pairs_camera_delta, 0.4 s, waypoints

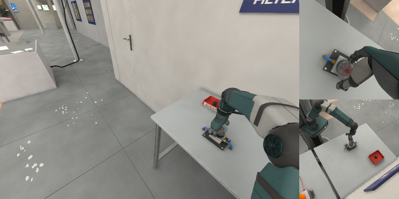R 405 170 663, 55 48 68, -73 68 10, 77, tips 15 1 125, 21 93 125, 4 93 125. Base. Camera 626, 0 -80 -61

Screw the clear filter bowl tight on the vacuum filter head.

position x=+2 y=+4 z=+1 rotation rx=-0.3 ry=-28.6 rz=-21.8 grip=+1 thumb thumb_x=+1 thumb_y=+0 thumb_z=+0 index index_x=+0 index_y=+0 index_z=+0 middle middle_x=+0 middle_y=+0 middle_z=+0 | base forward=+0 left=+0 turn_left=+0.0
